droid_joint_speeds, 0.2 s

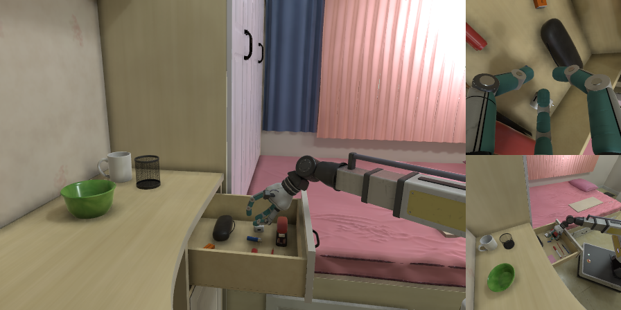R joints -6 65 65 27 -56 17, 745 166 675, 52 43 -73, 84 -42 35, 29, tips 0 -23 146, 19 11 146, -19 11 147. Torso joints 376. Camera -18 810 1147, 78 -57 -25, -58 -81 0

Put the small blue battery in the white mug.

[0.02, -0.007, -0.007, 0.08, 0.05, -0.06, 0.79, 0.000, 0.000, 0.000, 0.000, 0.000, 0.000, 0.000, 0.000, 0.000, -0.100]
